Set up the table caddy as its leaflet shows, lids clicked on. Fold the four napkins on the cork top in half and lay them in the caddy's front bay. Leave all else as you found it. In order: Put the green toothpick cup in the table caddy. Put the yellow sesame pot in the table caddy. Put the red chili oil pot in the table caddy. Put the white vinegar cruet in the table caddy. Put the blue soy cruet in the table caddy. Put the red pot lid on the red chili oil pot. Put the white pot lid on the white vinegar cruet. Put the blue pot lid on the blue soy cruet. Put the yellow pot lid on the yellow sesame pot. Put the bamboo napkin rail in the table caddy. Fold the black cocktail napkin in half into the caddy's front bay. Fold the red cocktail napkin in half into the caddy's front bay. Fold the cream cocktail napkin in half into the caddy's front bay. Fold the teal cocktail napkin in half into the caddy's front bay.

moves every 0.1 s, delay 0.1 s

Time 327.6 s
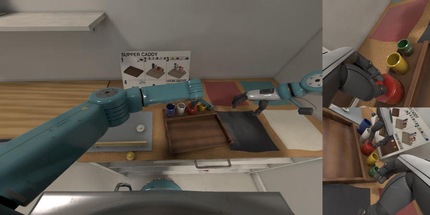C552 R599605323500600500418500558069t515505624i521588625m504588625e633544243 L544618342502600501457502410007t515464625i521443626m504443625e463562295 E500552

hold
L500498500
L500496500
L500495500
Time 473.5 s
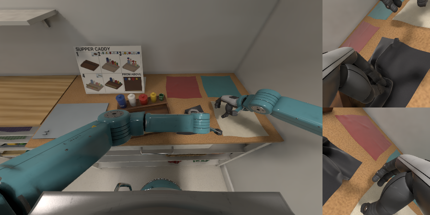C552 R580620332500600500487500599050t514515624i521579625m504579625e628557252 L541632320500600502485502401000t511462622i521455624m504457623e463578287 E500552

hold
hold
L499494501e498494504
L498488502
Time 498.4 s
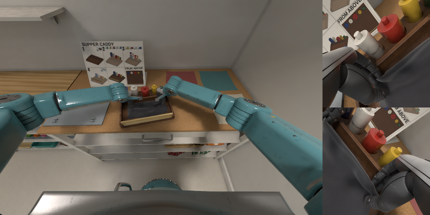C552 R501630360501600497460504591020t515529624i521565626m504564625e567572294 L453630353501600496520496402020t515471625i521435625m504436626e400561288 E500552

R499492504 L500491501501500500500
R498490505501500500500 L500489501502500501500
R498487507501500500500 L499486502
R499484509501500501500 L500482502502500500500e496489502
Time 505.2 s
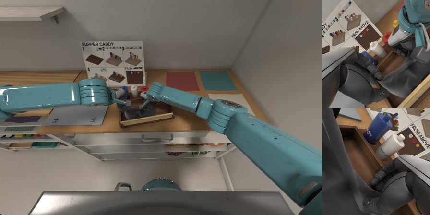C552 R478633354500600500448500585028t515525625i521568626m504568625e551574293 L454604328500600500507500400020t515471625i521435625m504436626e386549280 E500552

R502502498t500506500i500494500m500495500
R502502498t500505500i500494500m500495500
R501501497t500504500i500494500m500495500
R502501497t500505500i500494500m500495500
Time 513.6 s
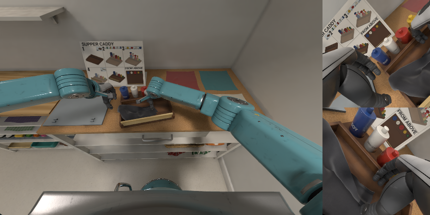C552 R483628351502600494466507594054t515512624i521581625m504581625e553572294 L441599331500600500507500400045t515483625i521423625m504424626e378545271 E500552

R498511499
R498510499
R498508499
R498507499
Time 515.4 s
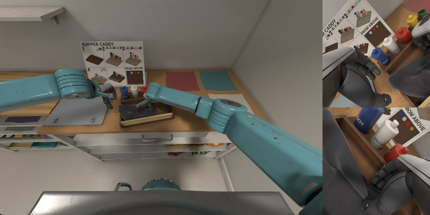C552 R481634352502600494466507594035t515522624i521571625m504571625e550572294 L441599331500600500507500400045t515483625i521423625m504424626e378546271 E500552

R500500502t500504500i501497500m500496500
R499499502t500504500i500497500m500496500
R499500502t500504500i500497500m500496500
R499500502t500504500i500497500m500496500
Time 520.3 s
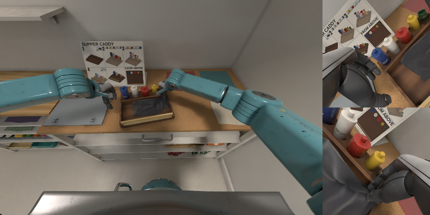C552 R503621362500600500467500594000t513538626i521553626m501552627e570566296 L441599331500600500507500400045t515483625i521423625m504424626e378545271 E500552

R500504497
R500505495
R500506494
R500508493
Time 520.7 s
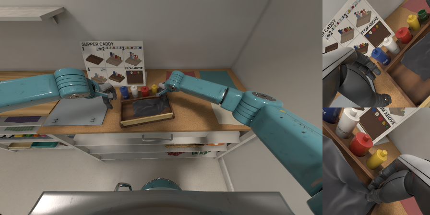C552 R503623361500600500467500594000t513538626i521553626m501552627e571567296 L441599331500600500507500400045t515483625i521423625m504424626e378545271 E500552

R500509492
R500509493
R499510495
R498512498
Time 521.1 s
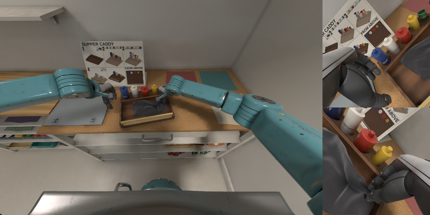C552 R503627358500600500467500594000t513538626i521553626m501552627e572570294 L441599331500600500507500400045t515483625i521423625m504424626e378545271 E500552

R497511501
R497509503
R498507503
R499506503
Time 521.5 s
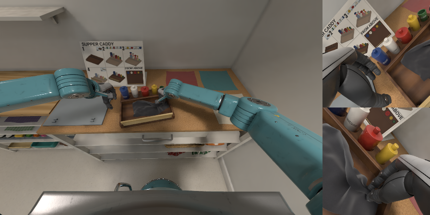C552 R502631359500600500467500594000t513538626i521553626m501552627e569572294 L441599331500600500507500400045t515483625i521423625m504424626e378545271 E500552

R499504502
R499503501
hold
hold
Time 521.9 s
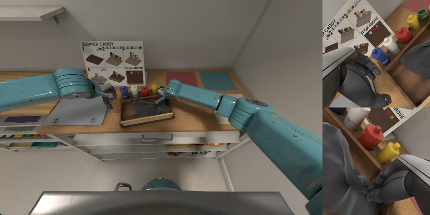C552 R502632359500600500467500594000t513538626i521553626m501552627e569572294 L441599331500600500507500400045t515483625i521423625m504424626e378545271 E500552

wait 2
R500501500t505533486m504488494
Rt504522491i499489495m503495496
Rt502501497i500506499m502509499
Rt501485499i500518500m501515499
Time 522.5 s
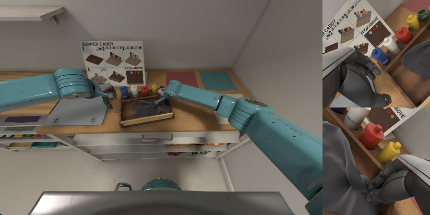C552 R502633359500600500467500594002t514538625i521554626m503555626e568572294 L441599331500600500507500400045t515483625i521423625m504424626e378545271 E500552

Rt501482499i500519500m501514499
Rt500483500i500515500m501513500
Rt500493499i500506499m500507499
Rt500498500i500501500m500503500
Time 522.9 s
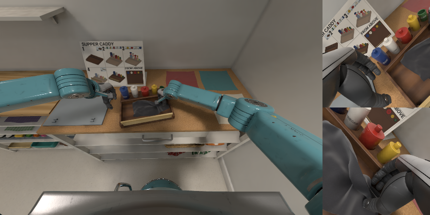C552 R502633359500600500467500594035t515522624i521572626m504571626e568572294 L441599331500600500507500400045t515483625i521423625m504424626e378545271 E500552

hold
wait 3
R500498500
R500496501
R500494502e500494503
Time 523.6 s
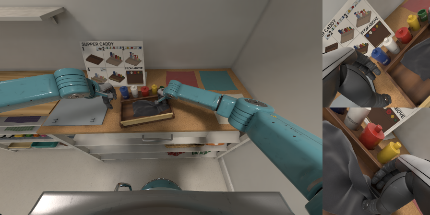C552 R502633359500600500467500594037t515521625i521572626m504572625e568572294 L441599331500600500507500400045t515483625i521423625m504424626e378545271 E500552

R499493502
R499491503
R499489503
R499488504
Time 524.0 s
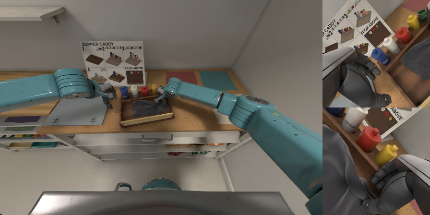C552 R501630360500600500467500594037t515521625i521572626m504572625e568570295 L441599331500600500507500400045t515483625i521423625m504424626e378545271 E500552

R499489504
R500490503
R500492502
R500495502
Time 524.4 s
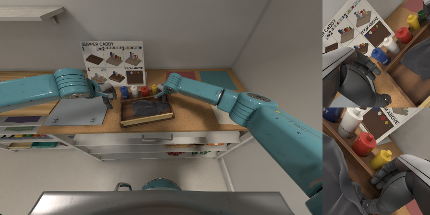C552 R501625362500600500467500594037t515521625i521572626m504572625e568568296 L441599331500600500507500400045t515483625i521423625m504424626e378545271 E500552

R500497501
hold
hold
R500500501
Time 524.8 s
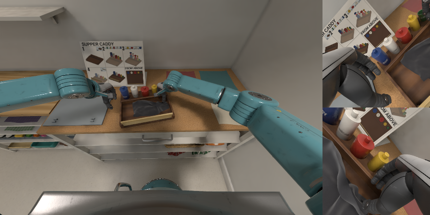C552 R501623362500600500467500594037t515521625i521572626m504572625e568567296 L441599331500600500507500400045t515483625i521423625m504424626e378545271 E500552

hold
hold
hold
R500501498501500500500t500504500i500496500m500497500
R501501497502501500500t500510500i500490500m500491500
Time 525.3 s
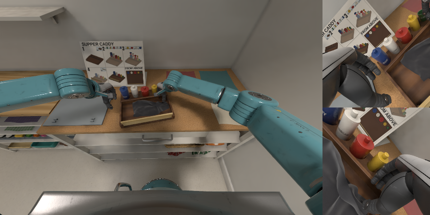C552 R501623362500600500467500594037t515521625i521572626m504572625e568567296 L441599331500600500507500400045t515483625i521423625m504424626e378545271 E500552

R502502496502501501500t500504499i500497499m500499499
R502503494503502501500t501515496i499490497m500495498
R502504492505502501500t500503500i500495500m500496500
R503504491506503502500i500498501m500497501
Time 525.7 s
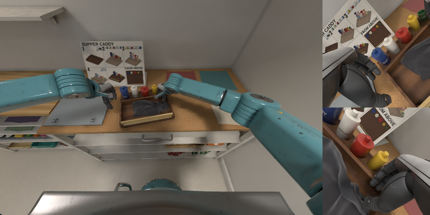C552 R502624361499600503468496595022t515529623i521565625m504568624e570569295 L441599331500600500507500400045t515483625i521423625m504424626e378545271 E500552

R504505490506503502500t499498502i500499501m500497501
R504505489507504502500t500504499i500496499m500498499e512508493
R503506488508504502500t502517495i499488496m500494498
R503507490508504503500t500502500i500499500m500499500
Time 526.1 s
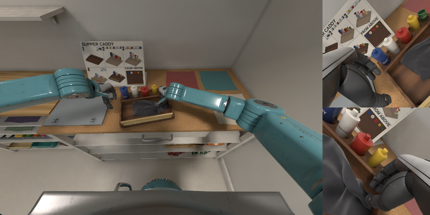C552 R503626356497599515474485595012t515534624i521559625m504562625e577574291 L441599331500600500507500400045t515483625i521423625m504424626e378545271 E500552

R502509492t501507498i500497499m500498500
R502510495t499492502i501506502m500501501
R501510498
R500510500t499493502
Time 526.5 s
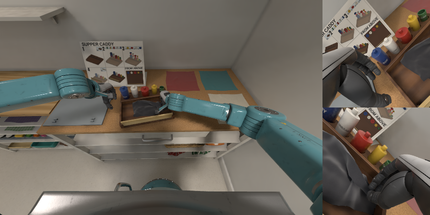C552 R504630353495598520477479595006t516538623i521558624m504560625e578577289 L441599331500600500507500400045t515483625i521423625m504424626e378545271 E500552

R499508500500500500500
R500506500i500501500
R501504500
R500503500
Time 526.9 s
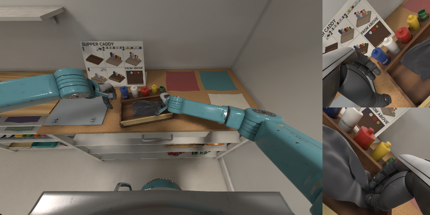C552 R504633353495598520477479595013t515533624i521560625m504561625e577579288 L441599331500600500507500400045t515483625i521423625m504424626e378545271 E500552

hold
hold
hold
R500501500498500499500t501493500i500506500m500506500
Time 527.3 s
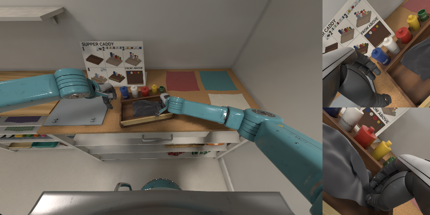C552 R504633353495598520477479595013t515533624i521561625m504561625e577579288 L441599331500600500507500400045t515483625i521423625m504424626e378545271 E500552

R500501501496500499500t501486500i500512500m500512500
R500500501496500499500t501478499i500516500m500516500
R500501501496500499500t500472499i500518500m500517500
R500501501496500499500t500469497i500518500m500518500
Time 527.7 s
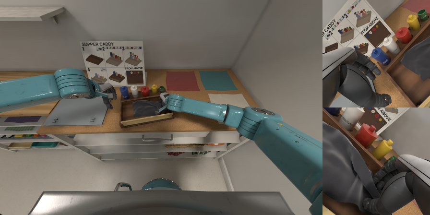C552 R504633354496599515477485596046t516516623i521577625m504577625e576577289 L441599331500600500507500400045t515483625i521423625m504424626e378545271 E500552

R500502500497500499500t500470496i500515500m500515500
R500502500498500499500t500477496
R500501500498500500500t501487498
R500500501498500500500t500498500
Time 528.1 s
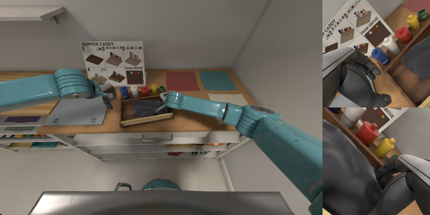C552 R504634353497599511476489597091t516485620i521592625m504591625e575577290 L441599331500600500507500400045t515483625i521423625m504424626e378545271 E500552

Rt499511504i500497500m500498500
R499500501499500499500t499519505i500494500m500496500
R499500500498500499500t500522505i500491501m500495500
R500501500t500517502m500496500
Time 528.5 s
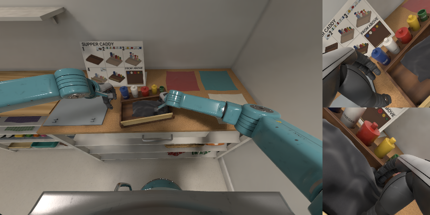C552 R504633354498600509476491597077t515497624i521588625m504589625e574576291 L441599331500600500507500400045t515483625i521423625m504424626e378545271 E500552

R500501501499500500500t500509500i500496500
R500502501499500500500t500503500i500499500
R500501501499500500500t500500499i500499499m500497500
R500501500
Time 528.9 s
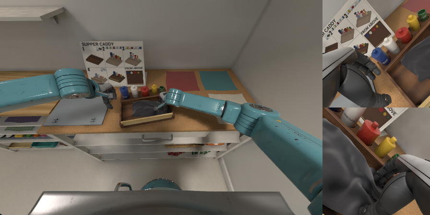C552 R504633354499600506476494597061t515508625i521582626m504585625e574575291 L441599331500600500507500400045t515483625i521423625m504424626e378545271 E500552

hold
R500501500499500500500t500501500i500499500m500497500
hold
Ri500498500
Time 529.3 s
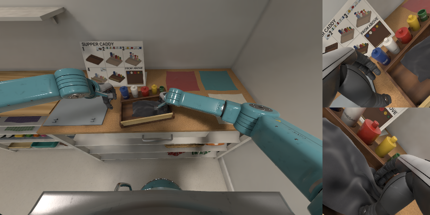C552 R504634354499600505476495597059t515508624i521581625m504582625e573575291 L441599331500600500507500400045t515483625i521423625m504424626e378545271 E500552

Rm500498500
R500500500499500499500
hold
R500500501
hold
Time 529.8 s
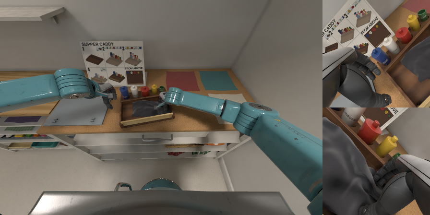C552 R504634354499600504476496597057t515508625i521580625m504580625e573575291 L441599331500600500507500400045t515483625i521423625m504424626e378545271 E500552

hold
hold
R500498500
R500496500t500501500i500501500m500501500
R500492501t500502500i500503500m500503500
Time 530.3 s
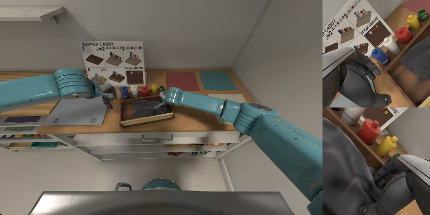C552 R504633354499600504476496597056t515509625i521580625m504580625e573575291 L441599331500600500507500400045t515483625i521423625m504424626e378545271 E500552

R500489501
R500486502499500500500i500503500e502490505
R501484503
R504483506499498500500
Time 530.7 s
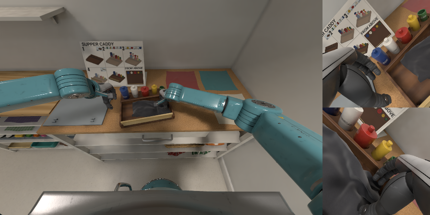C552 R504628355499600504476496597058t515510625i521583625m504583625e574572293 L441599331500600500507500400045t515483625i521423625m504424626e378545271 E500552

R507484509499497500500
R509485512499496500500
R509486512498496500500
R508486511498496499500
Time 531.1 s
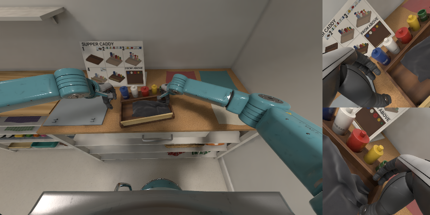C552 R507621359499600502471498596058t515510625i521583625m504583625e576567295 L441599331500600500507500400045t515483625i521423625m504424626e378545271 E500552

R507488510499497499500
R506490509500497500500
R505492507
R504495504499499500500
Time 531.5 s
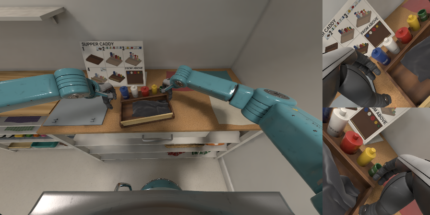C552 R510617362500600501467499595058t515510625i521583625m504583625e577564295 L441599331500600500507500400045t515483625i521423625m504424626e378545271 E500552

R503497502
hold
R501499501
hold
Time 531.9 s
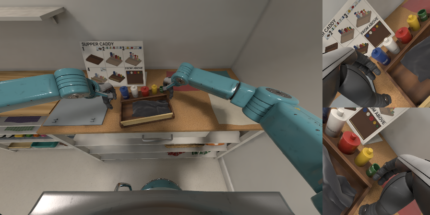C552 R511615363500600500467500594058t515510625i521583625m504583625e577563296 L441599331500600500507500400045t515483625i521423625m504424626e378545271 E500552

hold
hold
R499501499502500500500t500506500i500494500m500495500
R498502498503500501500t500511500i500488500m500489500
R497504498505501501500t500512500i500488500m500488500
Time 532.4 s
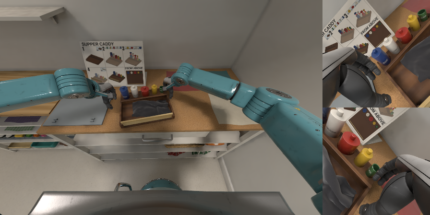C552 R510616363499600502467498594048t515515625i521578625m504578625e578564295 L441599331500600500507500400045t515483625i521423625m504424626e378545271 E500552

R496505497506502502500t500511500i500488500m500488500
R495507496508503503500t500510500i500489500m500488500
R494508495510504503500t500510500i500490500m500495500e505511494
R493509494512504503500t500504500i500495500m500495500
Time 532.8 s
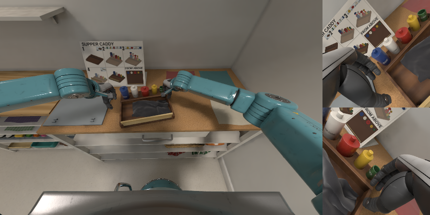C552 R509618362497599512470488595024t516526625i521565625m504565625e579567294 L441599331500600500507500400045t515483625i521423625m504424626e378545271 E500552

R493509494513504504500t500505500i500497500m500497500
R493510494513504504500t500503499i500498500m500498500
R493510495513504504500t500509497i500494498m500496499
R493510495512504503500t499501500i499500500m500499500
